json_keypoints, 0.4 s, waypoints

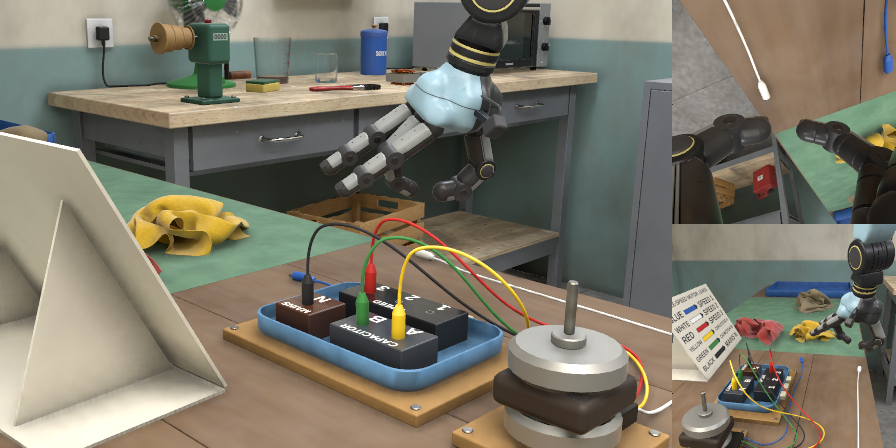R 609 -274 93, 15 -28 -95, 98 -6 18, 23, tips 0 -24 158, 30 125 157, 0 22 160, -30 125 157. Base. Camera 1174 658 333, -41 -88 -25, -91 42 1
{"arm": {"points": [590.6, -240.0, 206.8, 587.8, -272.6, 89.4, 629.9, -275.2, 96.9], "thumb": [0.0, -24.3, 158.2], "index": [30.3, 124.8, 157.0], "middle": [0.0, 21.9, 160.2], "ring": [-30.3, 124.9, 156.9]}, "base": [0.0, 0.0, 0.000]}

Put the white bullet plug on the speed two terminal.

{"arm": {"points": [580.7, -235.6, 151.5, 572.3, -291.6, 43.6, 615.0, -290.1, 48.0], "thumb": [0.0, -24.9, 157.4], "index": [30.3, 124.8, 157.1], "middle": [0.0, 21.8, 160.6], "ring": [-30.3, 124.9, 157.0]}, "base": [-0.1, 0.1, 0.000]}
